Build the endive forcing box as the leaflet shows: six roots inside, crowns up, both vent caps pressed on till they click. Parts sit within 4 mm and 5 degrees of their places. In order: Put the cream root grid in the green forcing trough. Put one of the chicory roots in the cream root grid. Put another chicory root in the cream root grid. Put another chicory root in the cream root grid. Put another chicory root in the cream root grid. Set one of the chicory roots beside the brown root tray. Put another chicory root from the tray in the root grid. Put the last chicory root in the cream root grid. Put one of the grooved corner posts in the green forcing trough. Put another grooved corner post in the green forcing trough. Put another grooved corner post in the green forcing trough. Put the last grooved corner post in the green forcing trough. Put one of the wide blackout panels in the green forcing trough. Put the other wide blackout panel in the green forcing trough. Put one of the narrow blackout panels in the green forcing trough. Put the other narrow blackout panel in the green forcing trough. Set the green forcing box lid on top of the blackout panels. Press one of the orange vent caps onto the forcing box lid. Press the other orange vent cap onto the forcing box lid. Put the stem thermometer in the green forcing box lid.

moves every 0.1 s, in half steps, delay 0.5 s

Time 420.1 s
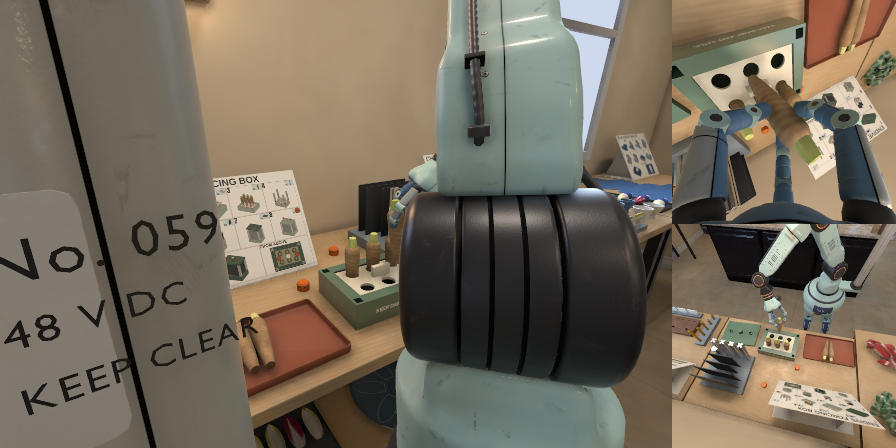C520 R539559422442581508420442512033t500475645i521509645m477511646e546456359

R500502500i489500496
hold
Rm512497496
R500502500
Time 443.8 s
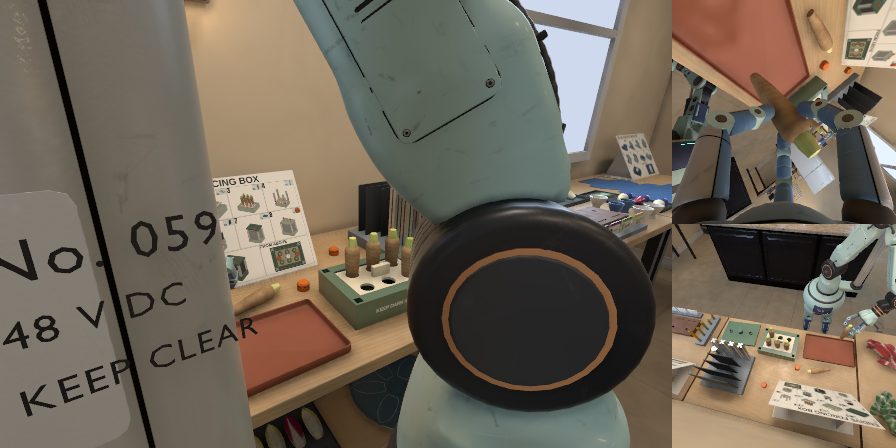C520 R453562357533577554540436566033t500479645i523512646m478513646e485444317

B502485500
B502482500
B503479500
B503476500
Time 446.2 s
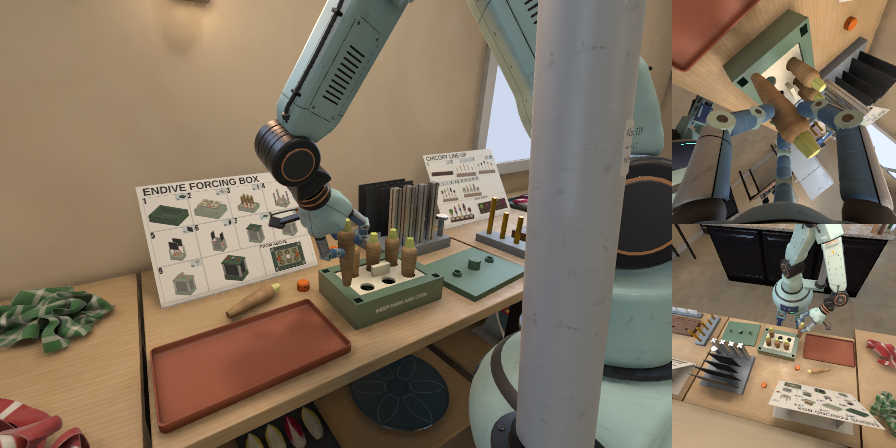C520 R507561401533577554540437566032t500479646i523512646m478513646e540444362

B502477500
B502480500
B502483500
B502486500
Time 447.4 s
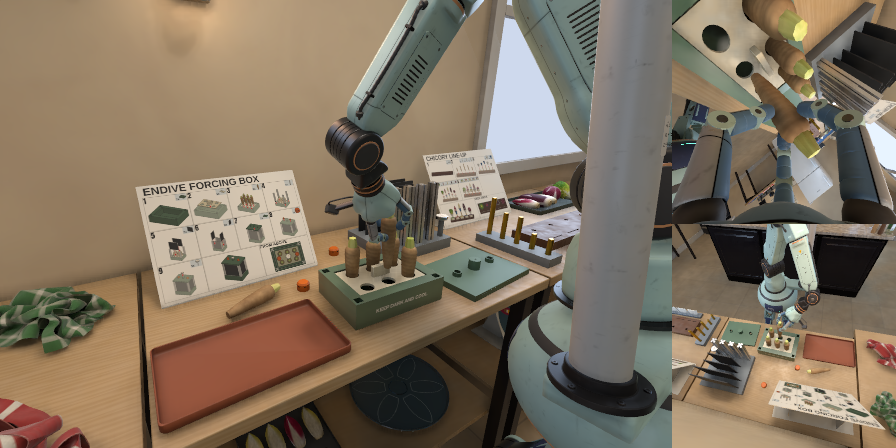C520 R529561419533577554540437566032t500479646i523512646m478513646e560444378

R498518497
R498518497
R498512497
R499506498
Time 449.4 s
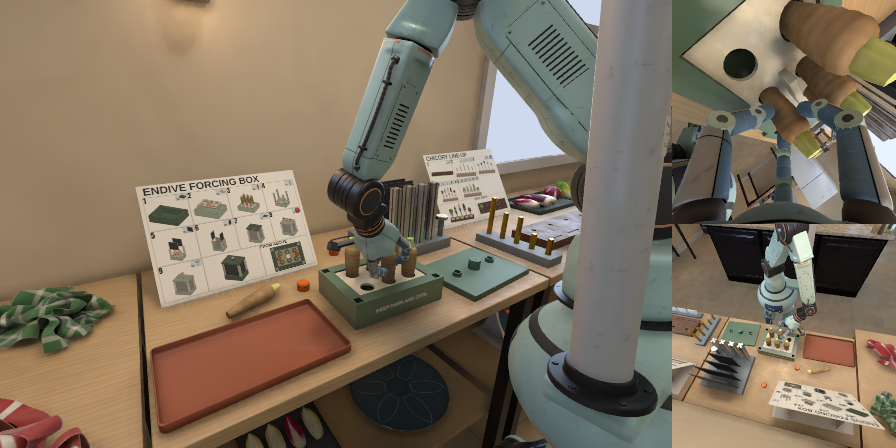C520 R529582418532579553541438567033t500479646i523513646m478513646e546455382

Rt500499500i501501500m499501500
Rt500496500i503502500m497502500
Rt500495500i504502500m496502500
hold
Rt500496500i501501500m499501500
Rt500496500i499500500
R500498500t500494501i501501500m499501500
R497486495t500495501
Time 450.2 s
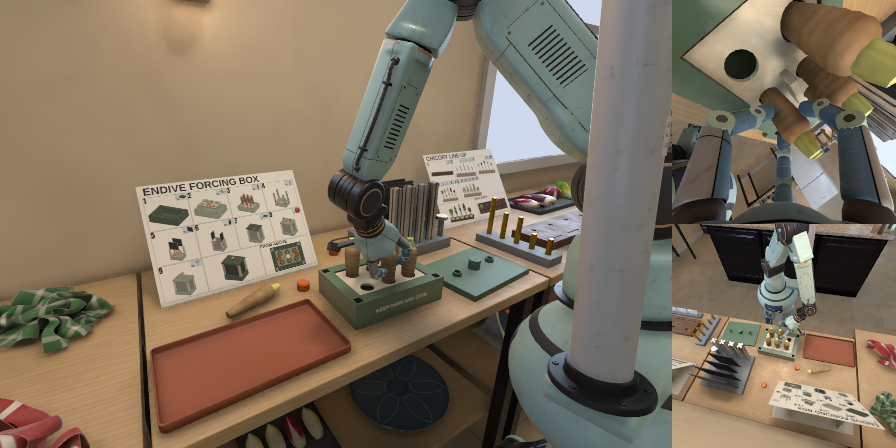C520 R529582418532579553541438567038t500477646i525514646m475514646e546455382

R493468490m499500500
R488448484497500502500t500499500
R480438480493502505500
R455446478486502508500
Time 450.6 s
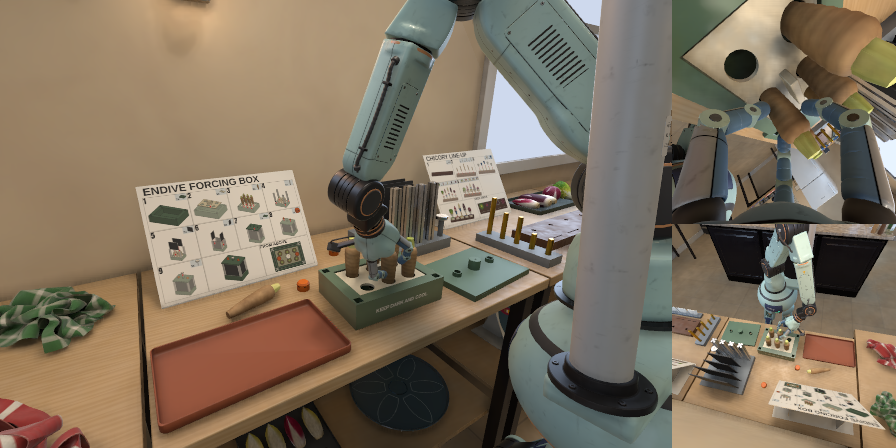C520 R529582418532579553541438567044t500472646i527515646m473516646e546455382

R429462477479504512500
R412480480476506515500
R402496484476506515500
R399510486476504517500
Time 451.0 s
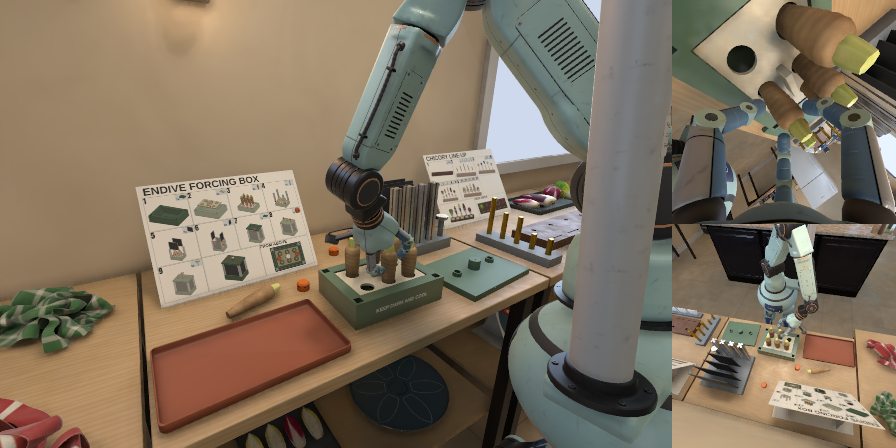C520 R528576416532579552541439568048t500468647i528516646m472516646e551451380

R401518489476504517500
R403522491477504516500
R401524492477504516500
R401524492478504518500
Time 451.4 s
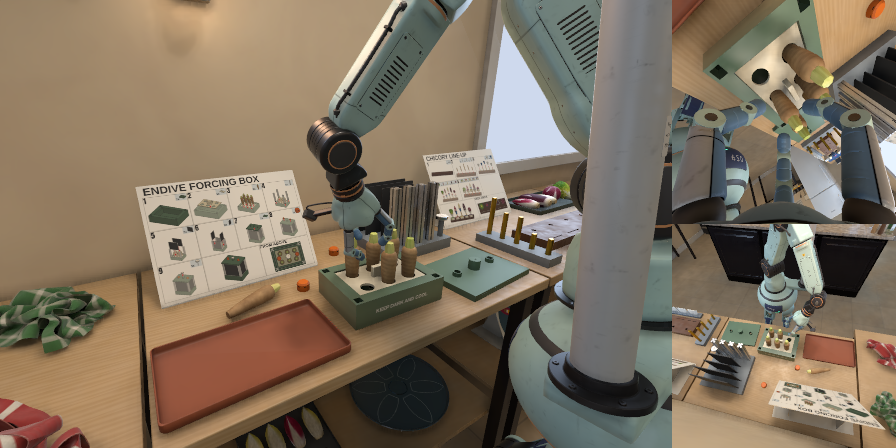C520 R511567410525589537549455575048t500468646i528516646m472516646e553449379

R404526493478506518500
R404528493478506518500
R404528493478504518500
R404532493478504518500
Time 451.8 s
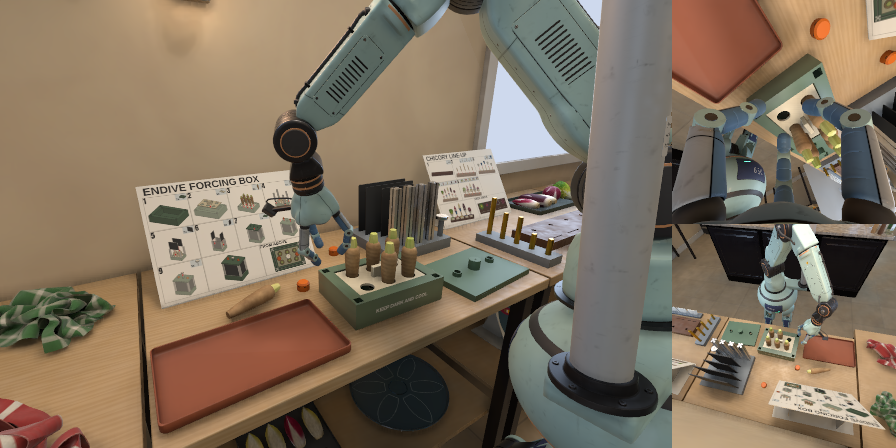C520 R489570407515597520555475579048t500468646i528516646m472516646e544456382

R407538493478504518500
R410548495478506518500
R423556499481506518500
R445556502484504516500
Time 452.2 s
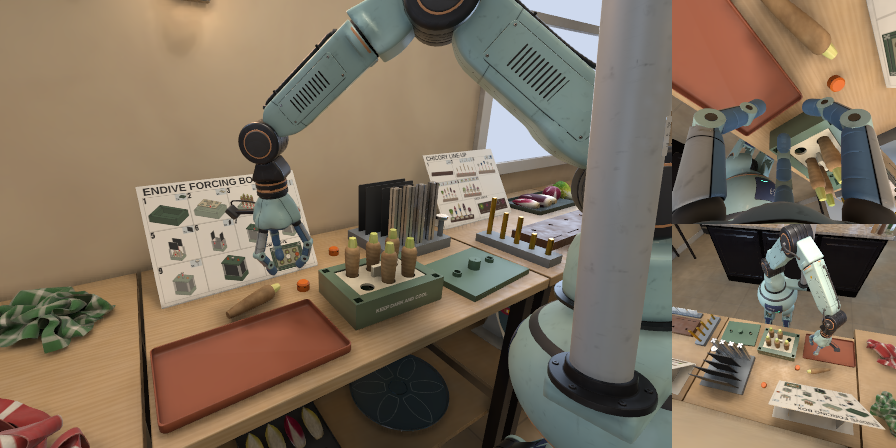C520 R467576404503600504560495580048t500468646i528516646m472516646e534468386

R468550503487504512500
R486536505491502509500
R496522505496502505500
R501510502
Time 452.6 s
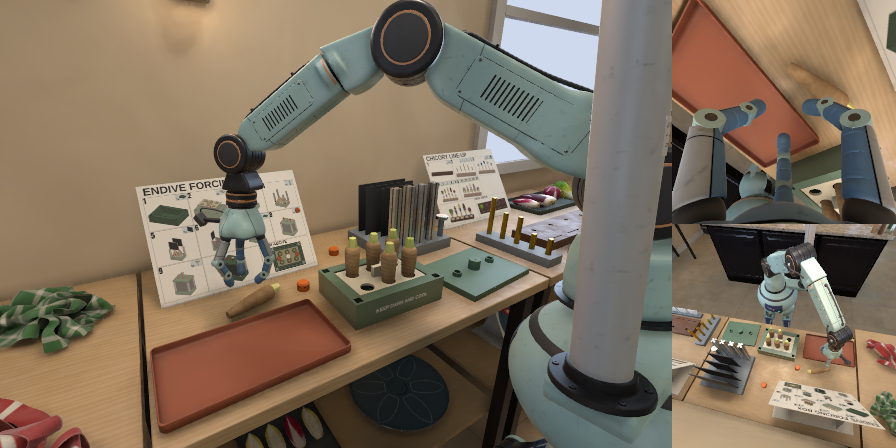C520 R447584402491599488562515577048t500468646i528516646m472516646e525484390

R502504499
hold
hold
R503514505
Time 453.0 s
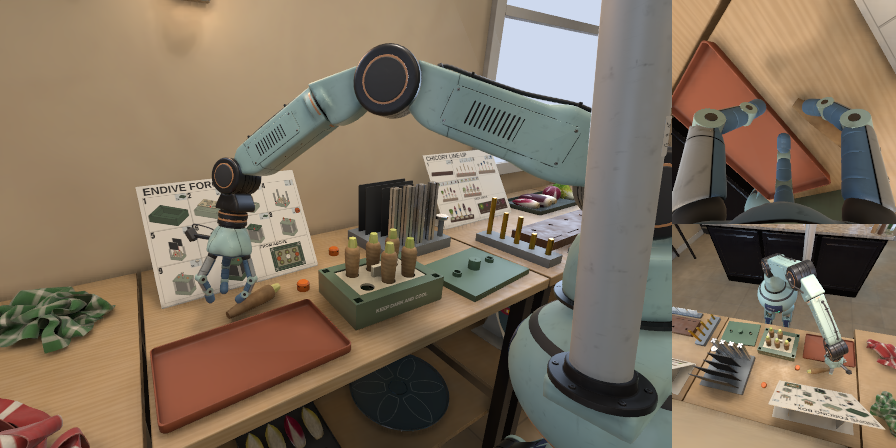C520 R440593403483596480562526574048t500468646i528516646m472516646e523491393

R507530513
R510542517498500501500
R515544521497500502500
R526528533493500507500
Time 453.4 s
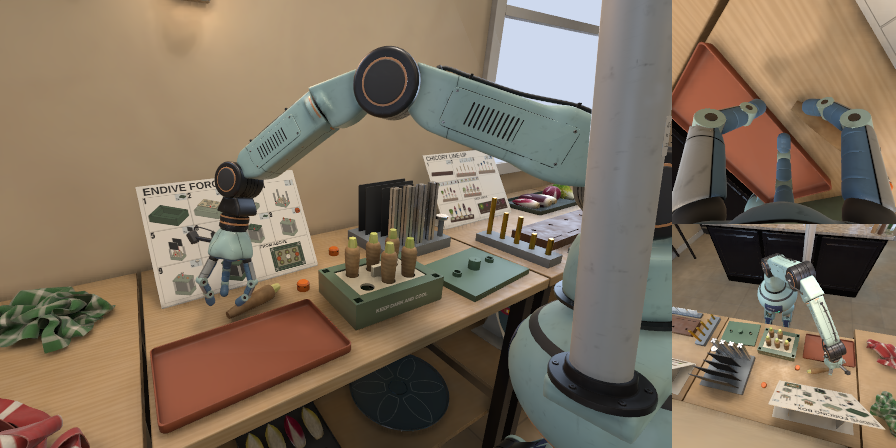C520 R440594403483596480562527574048t500468646i528516646m472516646e523491393

R536510543488500511500
R542500549485500513500
R542500549482500516500
R540502545480500517500
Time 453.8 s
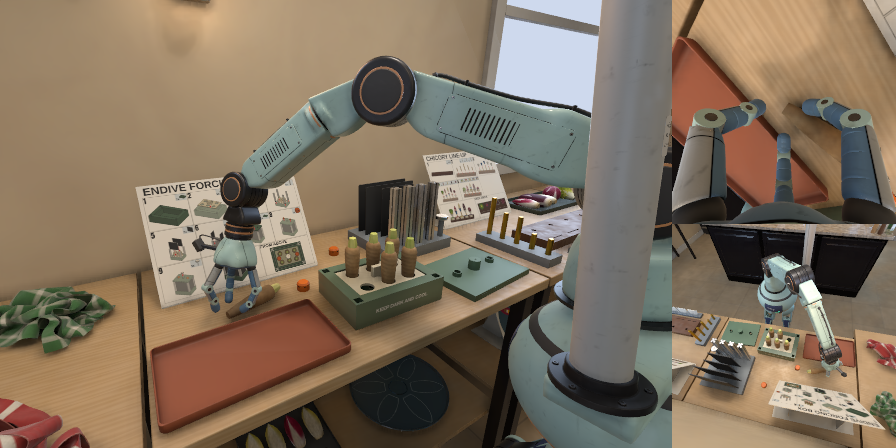C520 R442602406482596479562528573048t500468646i528516646m472516646e522495396

R536502540479498515500
R525500529484498512500
R514500517491500509500
hold
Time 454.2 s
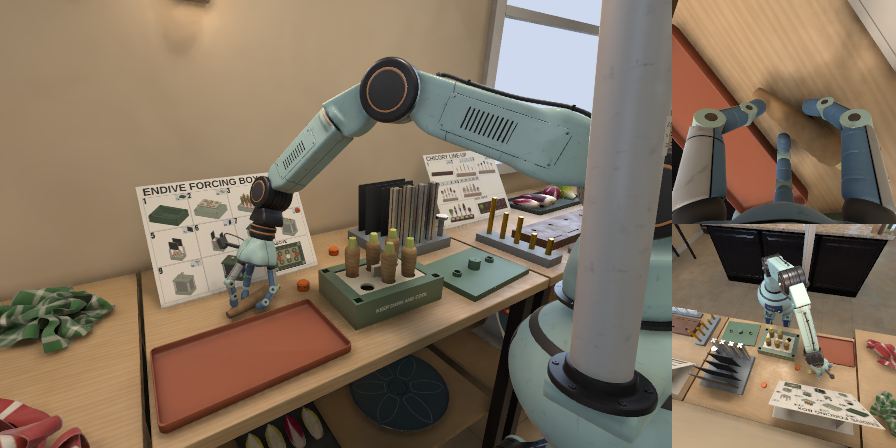C520 R450603416473591468559542569048t500468646i528516646m472516646e528493405

R501500502498500501500
hold
Rt500505500i496498500m504498500
hold
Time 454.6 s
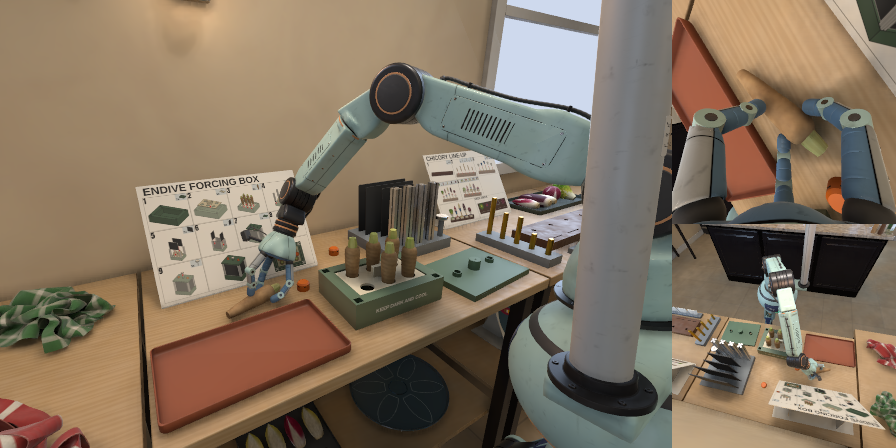C520 R456603422465584458554555564048t500468646i528516646m472516646e533494412

Rm504498500
Rt500499500i496498500m504498500
Rt500501500i499499500m501499500
Rt500505498i495497498m505497498
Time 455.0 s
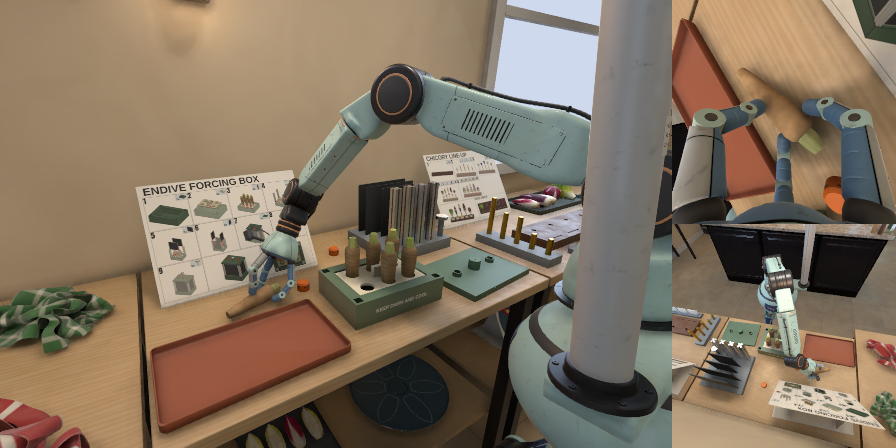C520 R456603422464583458553556564048t500468646i528516646m472516646e533494413

Rt500509497i491495496m509495496
Rt500510497i489494496m511494496
Rm510495496
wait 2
R496488498507500493500
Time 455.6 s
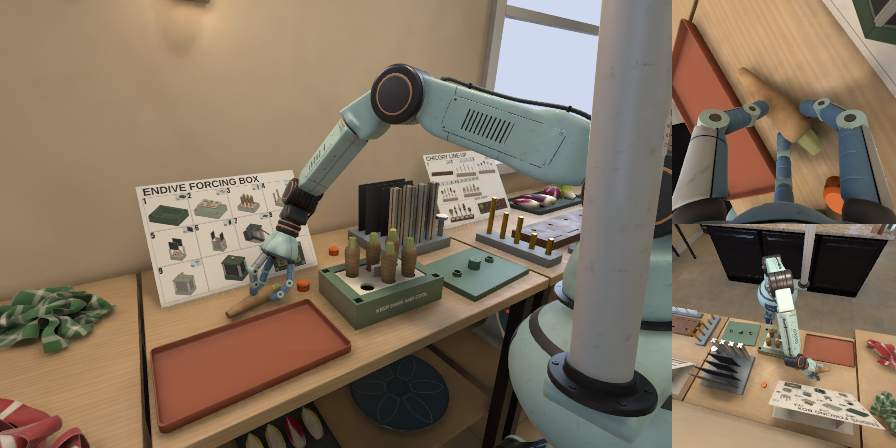C520 R456603422464583458553555564040t500472646i525514646m476513646e533494413

R493474493515500487500
R490460485523500481500
R485450479529500475500t500505498m510495496
R478446476532500472500i490495496
R475450471533500471500m511497496
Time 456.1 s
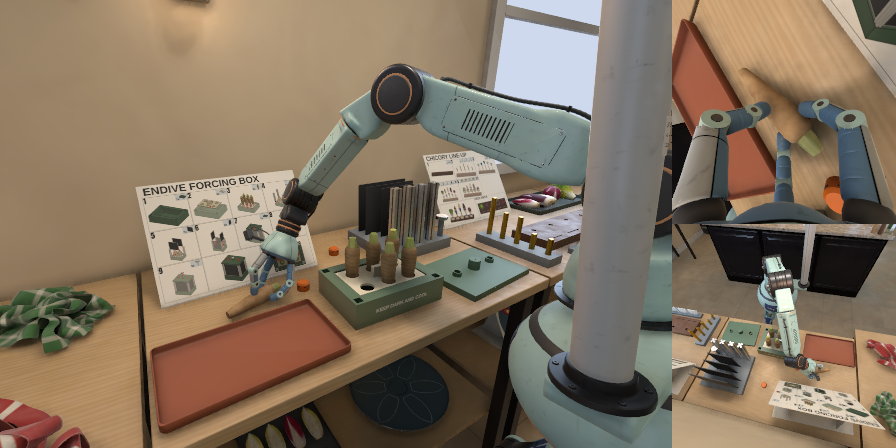C520 R456602422466585459554553565037t500475646i524514646m477513646e533493412

R470454468533500471500t500502499i489497496
R468458466531500475500
R470446465522500482500
R474430467513500491500t500501500i488498496m511498496
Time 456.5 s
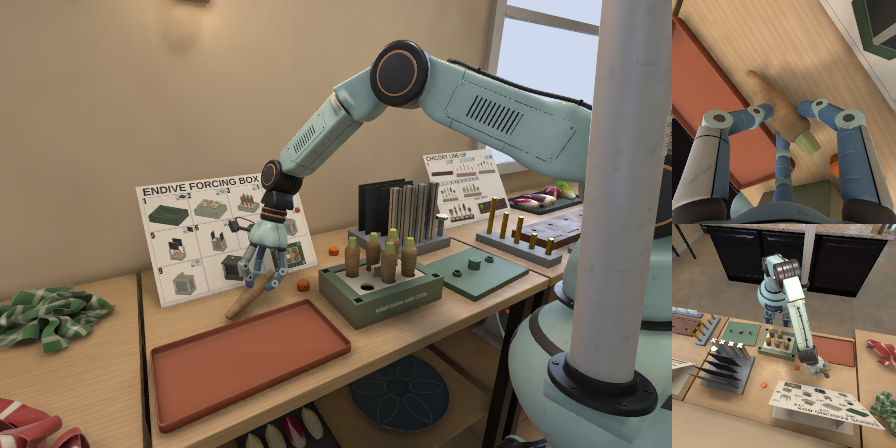C520 R453592419481595477561530573033t500478645i524512646m477511645e530485402

R486426473508498494500
R501430477509498491500m512499496
R534436483513496488500
R568442488517494486500
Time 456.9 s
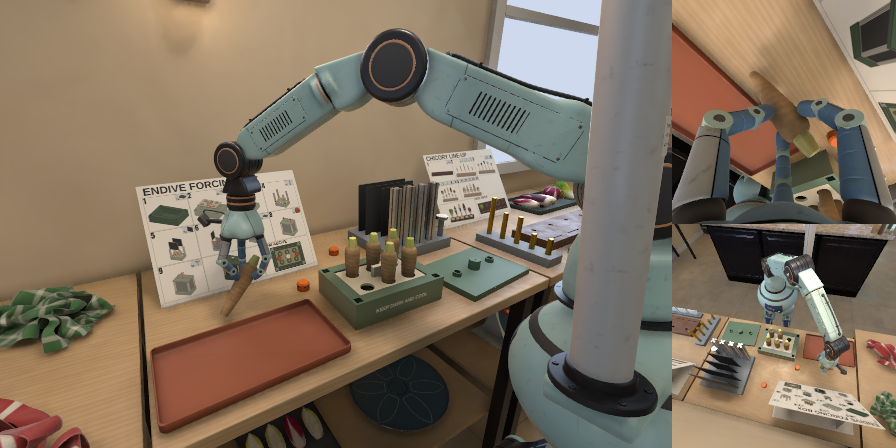C520 R447582412498600498564503577033t500478644i524512646m478511645e524485390

R590452495518494484500i488498496
R598466499520494483500
R603478503520494483500t500500499
R606484503518496484500t500499500
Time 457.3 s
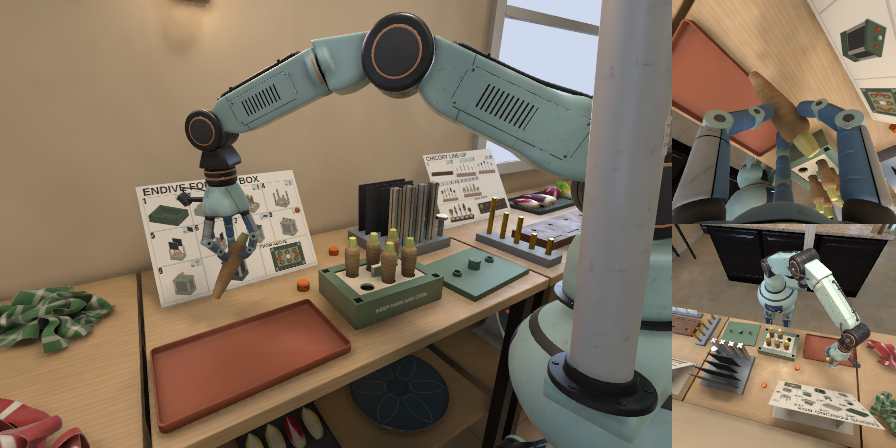C520 R448567407505600506563492577033t500478645i523512646m478512645e526479385

R607488505518496484500i487499496
R607488505518494484500
R605492506518494484500t500503499i491496497m509496497
R607498505520496483500
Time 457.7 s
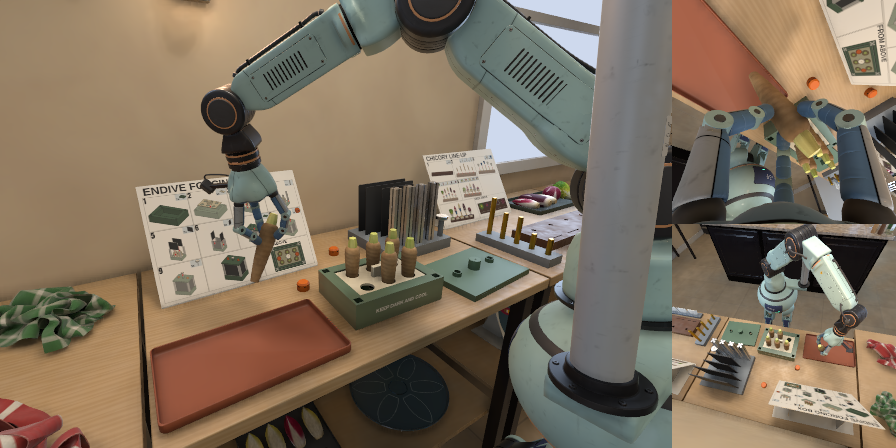C520 R469558407515597522557474578033t500478645i523512646m478512645e538462380

R604510504520496483500
R598522503520494486500
R578534503518494487500i490498497
R553540502515496490500m510498497
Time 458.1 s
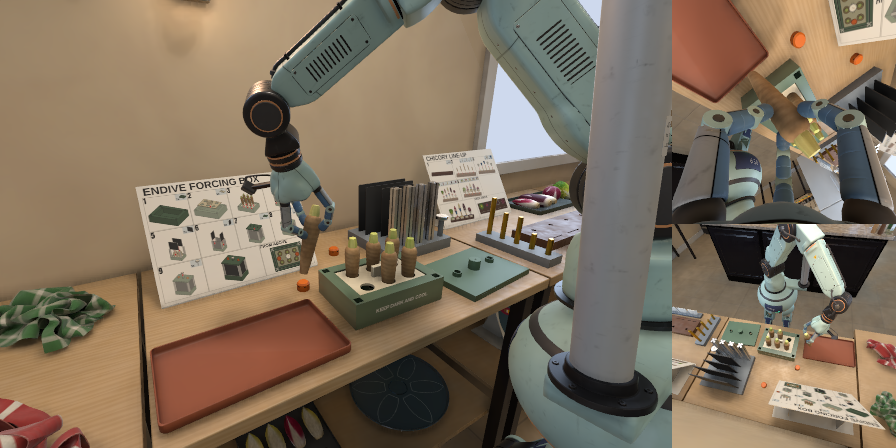C520 R489556409522591534552460575033t500478645i523513646m478512645e546453378

R526532501510498493500
R510522500
hold
hold
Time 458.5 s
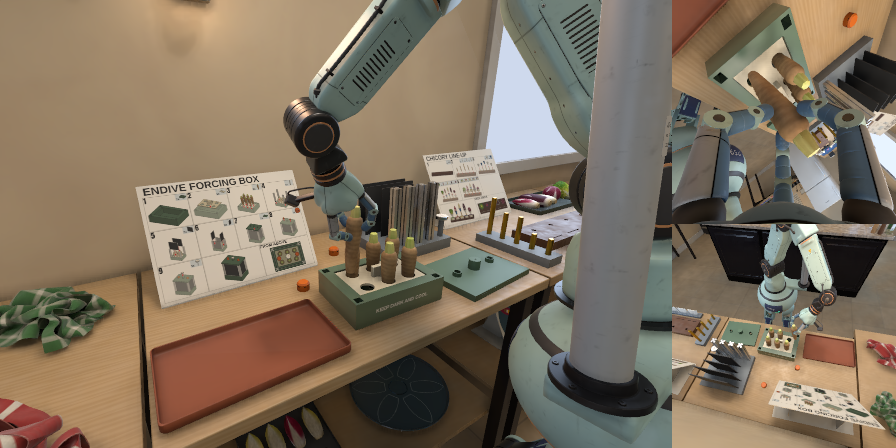C520 R511559410529583548544444570033t500478644i524511646m478511646e555447376

hold
R499516498501500494500
R499532498504500492500
R497546500503500493500m510498496
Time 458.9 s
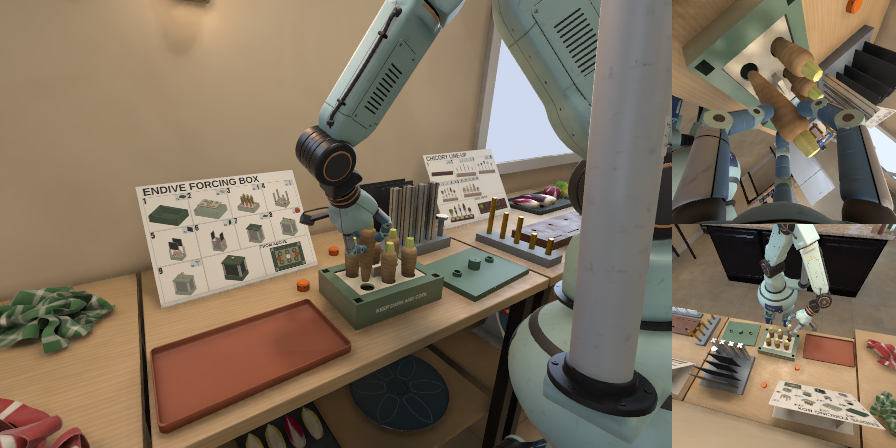C520 R517565411532578554541438567033t500478644i524512646m477511646e552449376

R500554500i490498496
R503556500
R502548499i489499496
R499532498
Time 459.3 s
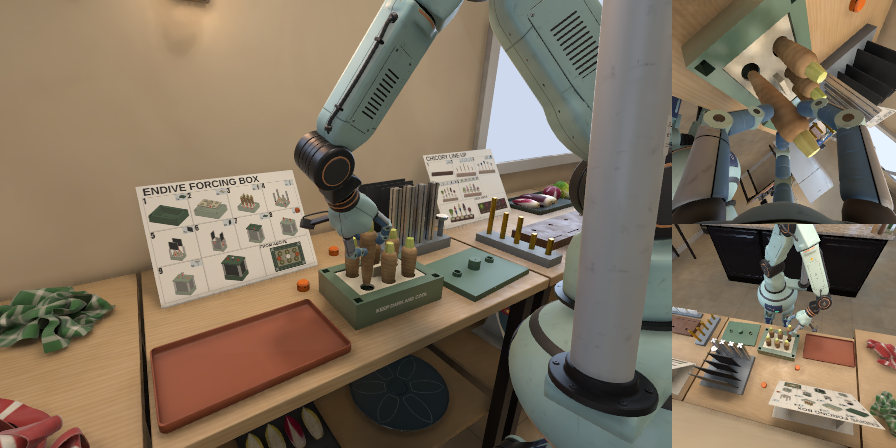C520 R517568411534576555539436566033t500478644i524512646m478511646e548452376

R500518500
R500508500i490498497
Rm511499497
Rm511498496
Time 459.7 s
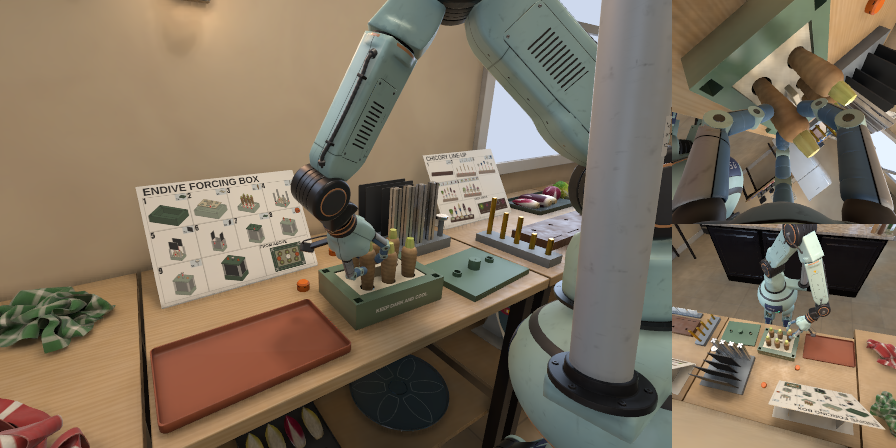C520 R517580411536576555538435566033t500478644i523512645m478511645e540459377

Rt500501500
Ri492498497m509498497
Ri497499499m503499499
Rt500499500i501500500m499501500
Rt500497500i502501500m497502500
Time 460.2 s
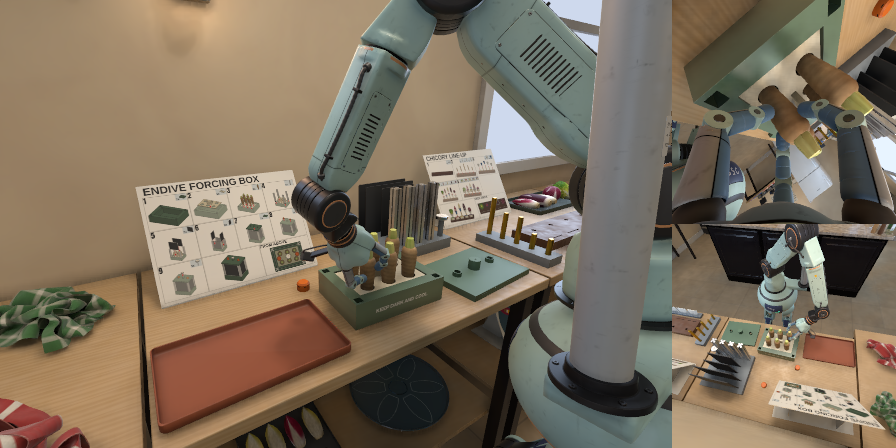C520 R516582411535576555538435566033t500479644i523513646m477512646e538460377

Rt500495500i504502500m496502500
Ri503502500
Ri502501500
Rt500495501m499501500
R500496500t500495502i500501501m499502501
R497482495t500495502i501501501
R492464489t500501502i497498501m503499501
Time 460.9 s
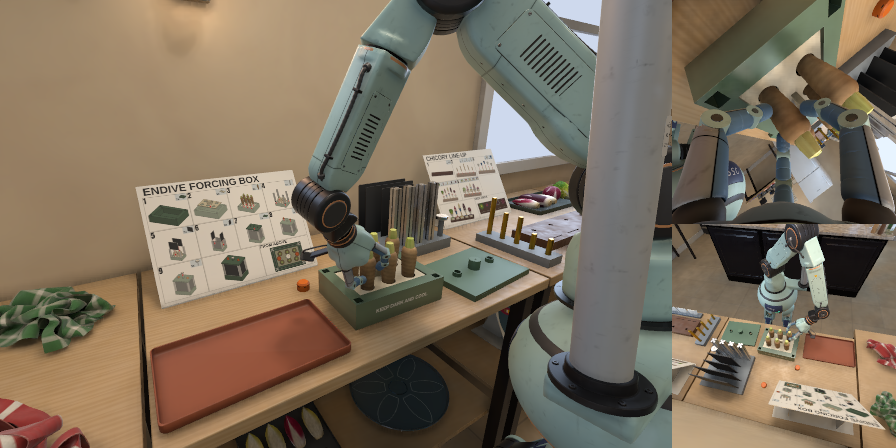C520 R516582411535576555538435566041t500475644i527515646m473514646e538460377

R491440487498492501500t500502500i496498499m504498499
R493420493492480503500t500503500i496498500m503498500
R506412518486464505500t500503499i496498499m504498499
R518412549482450506500t500499500i501500500m499501500
R528424571479444505500t500499500i500500501m500500501
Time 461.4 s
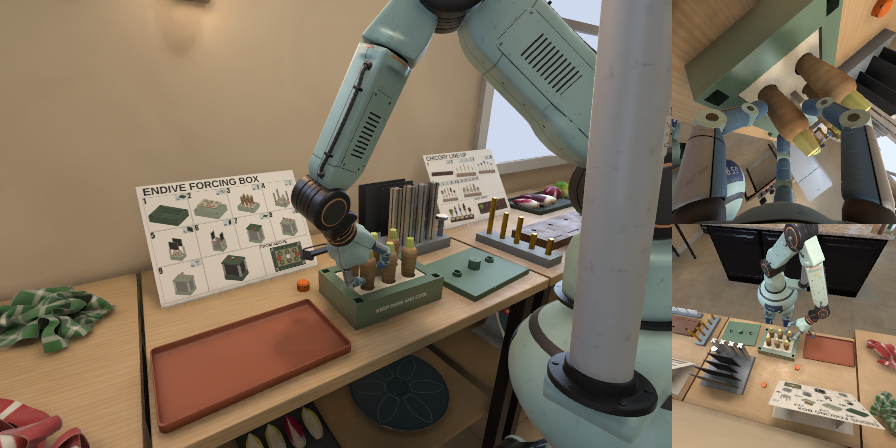C520 R516580410535576555538435566048t500469646i528516647m472516647e540458376

R533440577478444504500t500499501i501500501m499500501
R531456574478448501500
R529466568482454498500
R527474562486460498500
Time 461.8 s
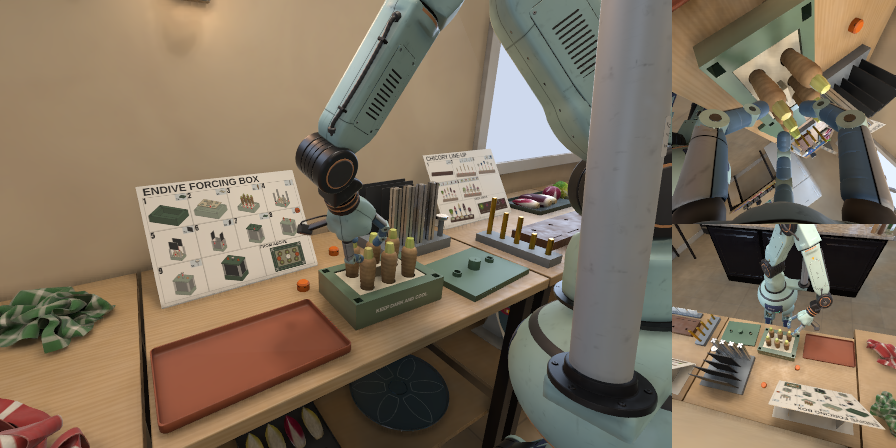C520 R515563412521581555525441577039t500473646i524514646m476514646e561443376

R524478557486464498500
R522482551488466497500
R521482549489468495500
R522484548489468495500
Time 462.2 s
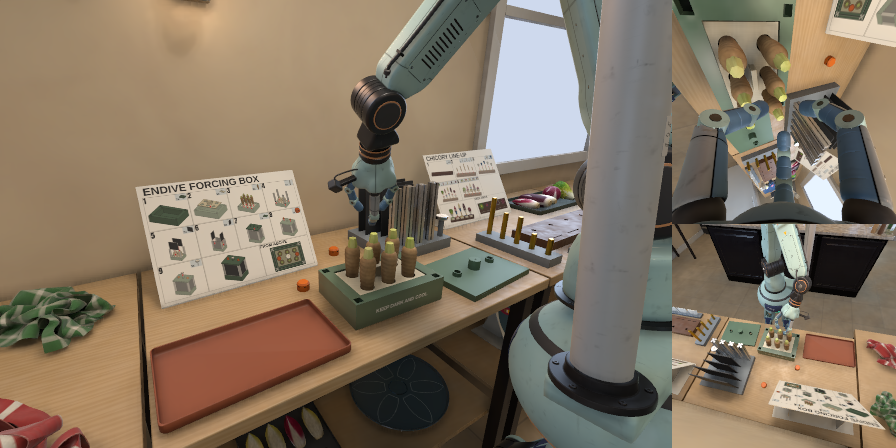C520 R521551427499589545492455589041t500472647i525514647m475514647e583436377

R523484550488466494500
R525482556488462494500
R527480562487458492500
R534482572485452489500
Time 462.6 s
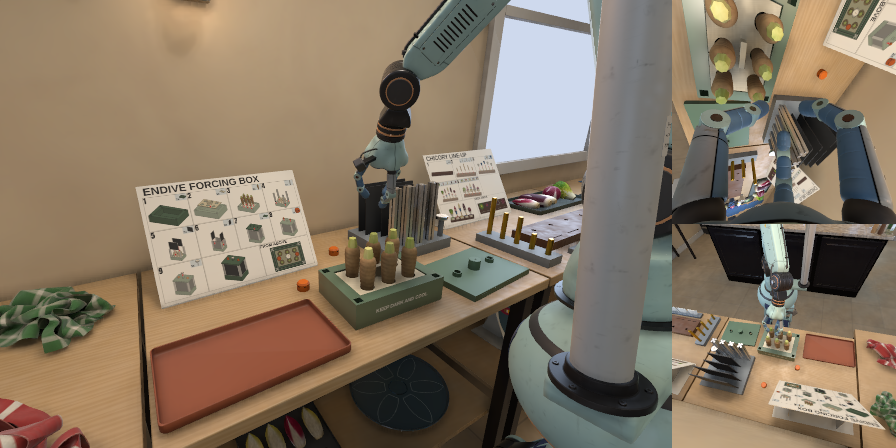C520 R526546438490593535471463588041t500472647i525514647m475514647e587435377

R539486582483446487500
R542496593486440483500
R543510595487438482500
R535526576490446483500
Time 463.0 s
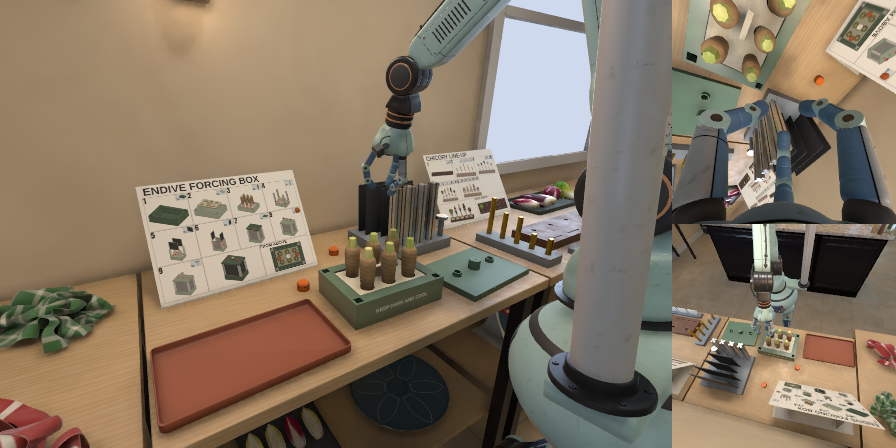C520 R531543449486596524448473581040t500472647i525514647m475514647e588435380

R524534551494456485500
R513528525499472491500
R506518508499486496500
R500510500
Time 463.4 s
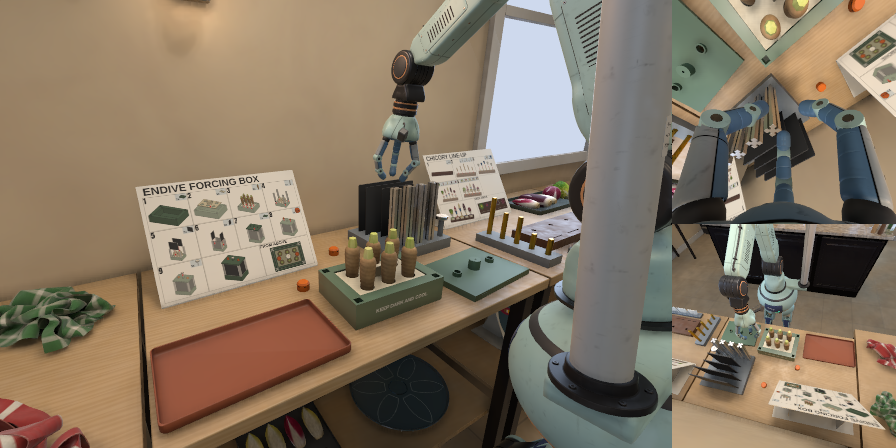C520 R540540469491599506415489551040t500472647i525514647m475514647e582443398

R497504500502498499500
hold
hold
R499512506
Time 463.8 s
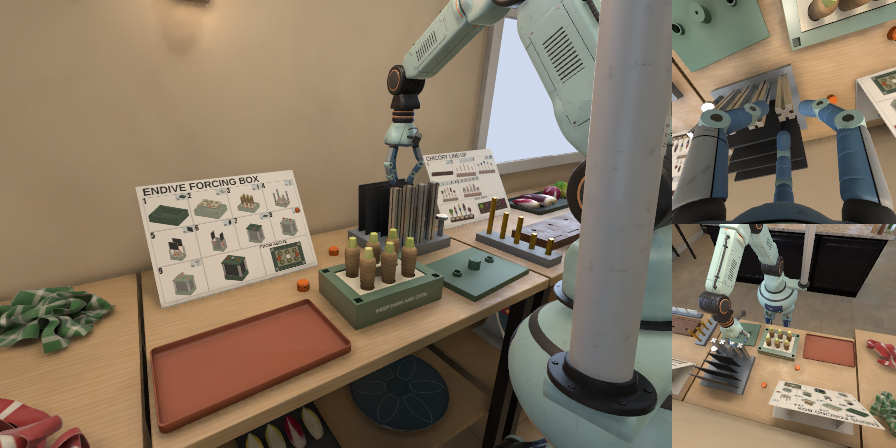C520 R545546478499600500404499527040t500472647i525514647m475514647e579448407

R497524510
R495534511
R496538508
R498530504
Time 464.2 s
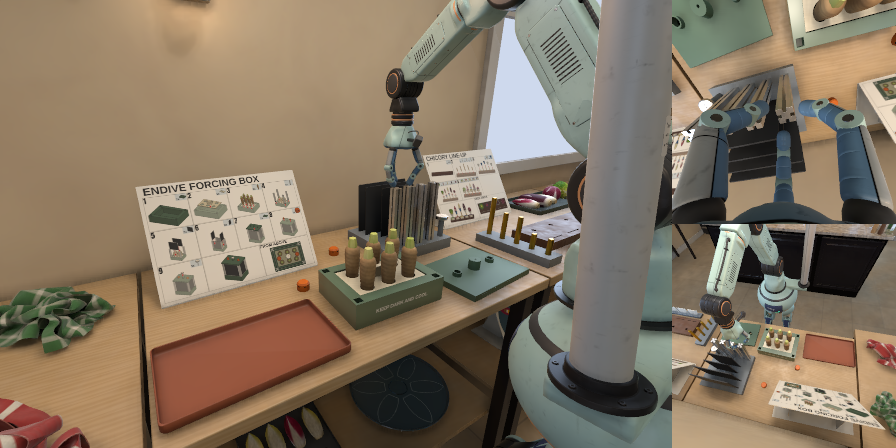C520 R545547478500600500403500524040t500472647i525514647m475514647e579449407

R500516500
R502506499
hold
R500500500
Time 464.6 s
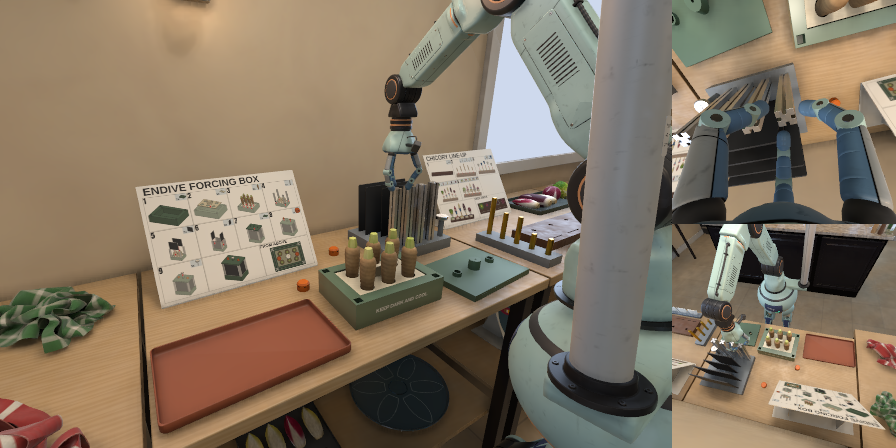C520 R544551480500600500403500524040t500472647i525514647m475514647e578451410

Rt500506500i494497500m505498500
hold
Rt500506500m505497500
Rt500506499i494497499m505497499
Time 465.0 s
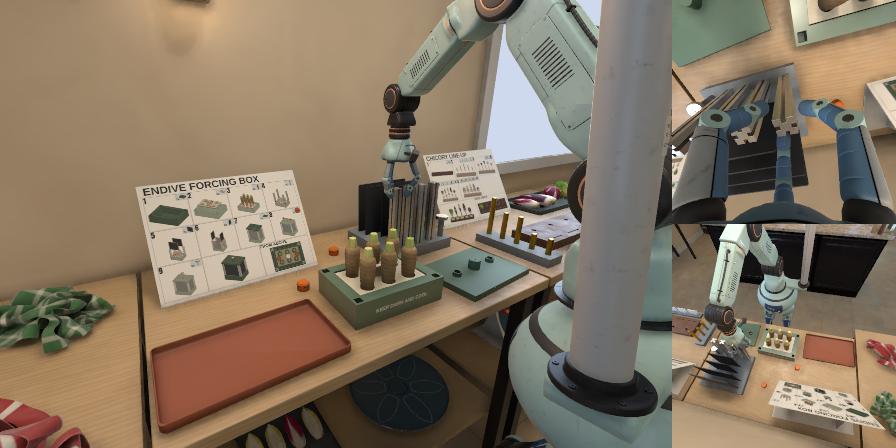C520 R544556480500600500403500524040t500472647i525514647m475514647e577452412

Rt500506499i494497499m505497499
Rt500501500i499499500m505497500
Rt500503499i496497498m503498499
Rt500509496i489492494m510495495
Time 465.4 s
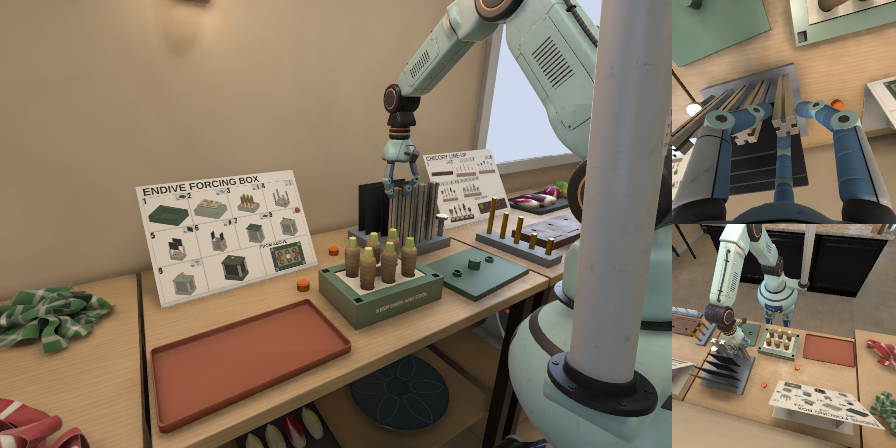C520 R544556480500600500403500524030t500477647i520511647m479512647e577452412

Rt500513494i484490491m513493492
Ri485491492
Rm511493494
hold
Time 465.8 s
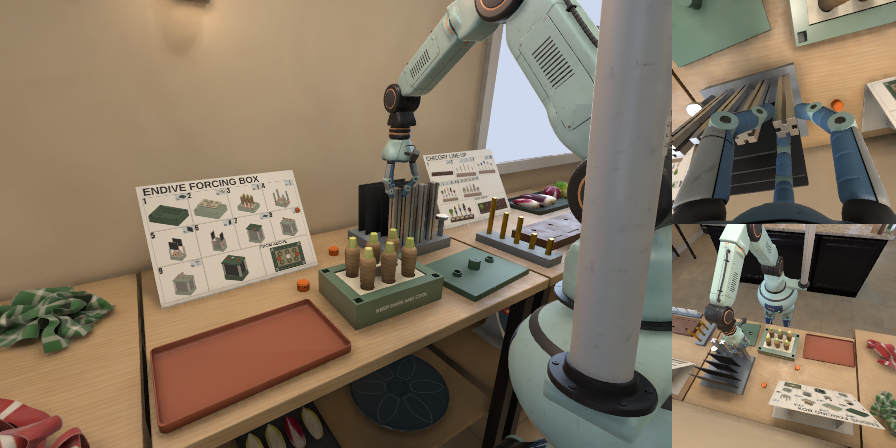C520 R544556480500600500403500524026t500479647i518511648m482510647e577452412

hold
R500482500
R500460500i487490493
R500436500
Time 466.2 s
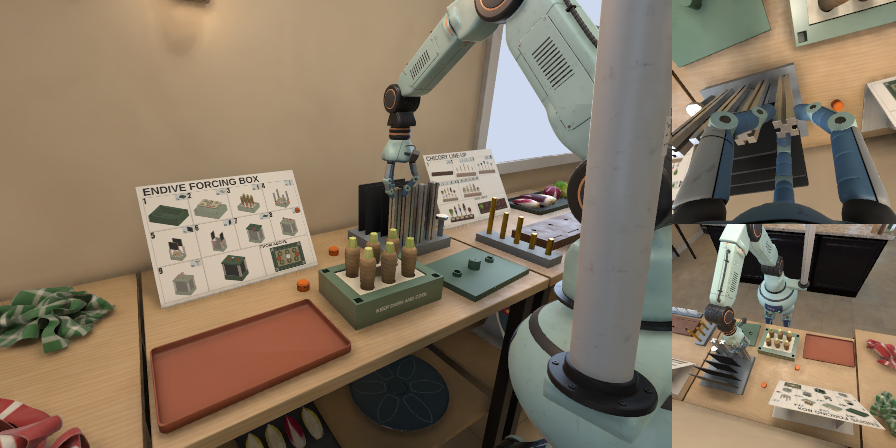C520 R544556480500600500403500524023t500480646i517511647m484509646e577452412

R498418497t500512495i486489492m513493494
R488412484t500514494i484488491m514492493
R476418466t500515493i482487489m516491491
R462426444t500516493i482486489m517491491
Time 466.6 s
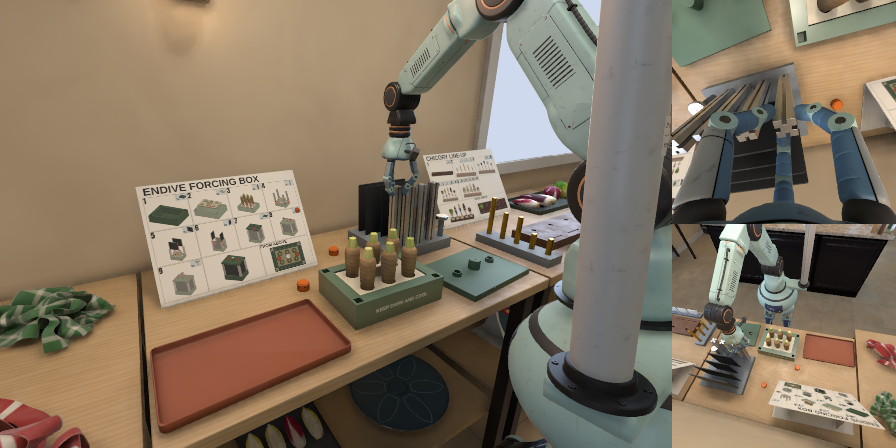C520 R544553480500600500403500524023t500480646i517511647m483509646e577452411

R456436428
R453442421498502501500
R453446418
R455452414
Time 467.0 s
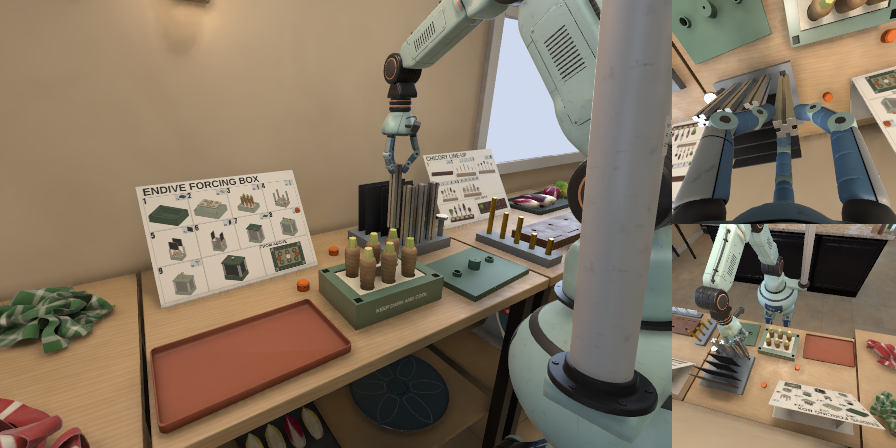C520 R542536478500600500403500524023t500480646i517511647m484509646e579447405

R455458409500502500500
R454466408
R450472406
R448484407
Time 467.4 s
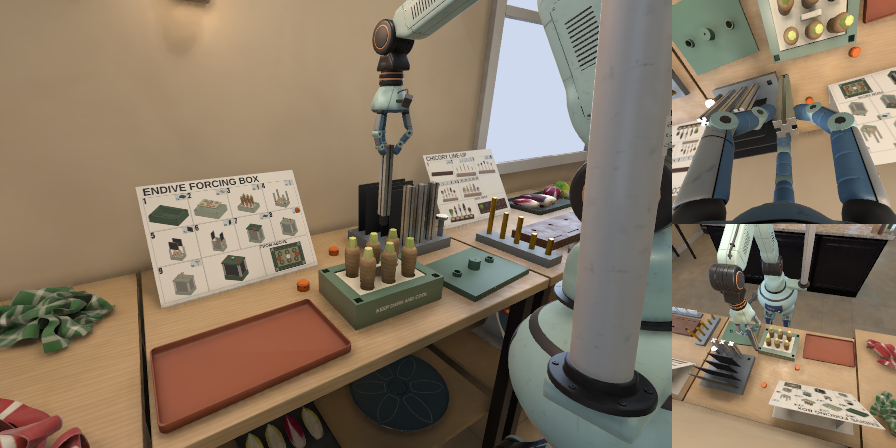C520 R533522462500600500403500525023t500480647i517511647m484509646e581441394

R449494404497502500500
R451504404
R457516403
R471536405
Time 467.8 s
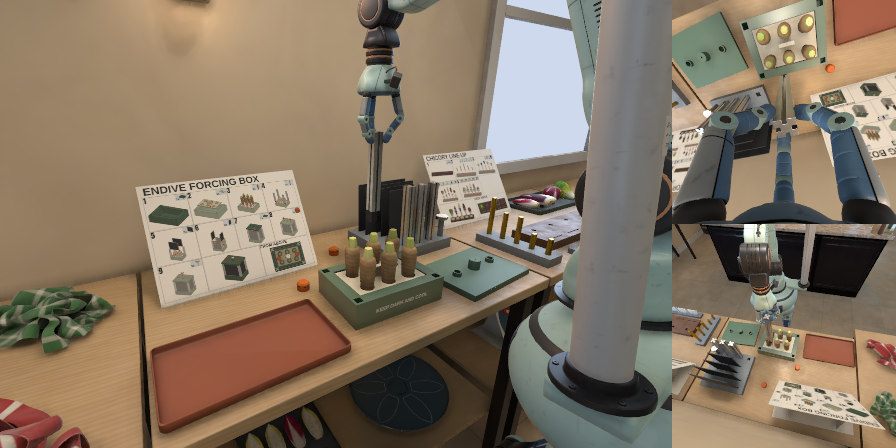C520 R523514442500600501403499526023t500480647i517511647m484509646e584437383

R488554411498502501500
R503572422
R515580438
R519576457t500516492i482485488m516491491
